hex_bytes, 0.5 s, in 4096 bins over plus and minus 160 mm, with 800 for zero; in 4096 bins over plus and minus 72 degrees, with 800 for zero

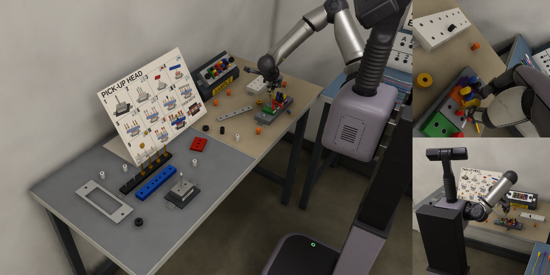R 271 875 1310, 0 100 1, 60 0 80, 1, tips 13 30 105, 13 50 106, 6 38 54, -9 35 49. Base. Camera 1833, 0 65 76, 100 0 0

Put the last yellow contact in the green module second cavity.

7C67AF930800800800FFF800800800800800800800800800800800800800800800
